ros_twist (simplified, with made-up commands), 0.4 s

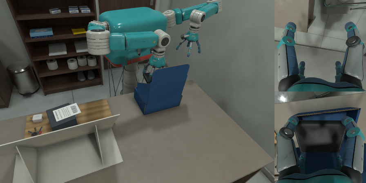R 394 -101 997, -1 0 -100, 89 46 -1, 121, tips 0 -67 124, 66 0 124, 0 67 124, -66 0 124. L 302 252 1026, 0 0 -100, -72 -70 0, 126, tips 0 73 123, 72 0 123, 0 -73 123, -73 0 123. Base. Camera 954 -630 1531, -61 45 -65, 55 83 6

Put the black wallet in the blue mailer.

right_twist: {linear: {x: 0.081, y: 0.031, z: -0.129}, angular: {x: 0.01, y: -0.01, z: 0.25}}
right_gripper: {position: 0.106}
right_thumb: {thumb_x: 0.000, thumb_y: 0.000, thumb_z: 0.000}
right_index: {index_x: 0.000, index_y: 0.000, index_z: 0.003}
right_middle: {middle_x: 0.000, middle_y: 0.000, middle_z: 0.002}
right_ring: {ring_x: 0.000, ring_y: 0.000, ring_z: 0.000}
left_twist: {linear: {x: 0.000, y: 0.000, z: 0.000}, angular: {x: 0.00, y: 0.00, z: 0.00}}
left_gripper: {position: 0.126}
left_thumb: {thumb_x: 0.000, thumb_y: 0.000, thumb_z: 0.000}
left_index: {index_x: 0.000, index_y: 0.000, index_z: 0.000}
left_middle: {middle_x: 0.000, middle_y: 0.000, middle_z: 0.000}
left_ring: {ring_x: 0.000, ring_y: 0.000, ring_z: 0.000}
cmd_vel: {linear: {x: 0.000, y: 0.000}, angular: {z: 0.000}}
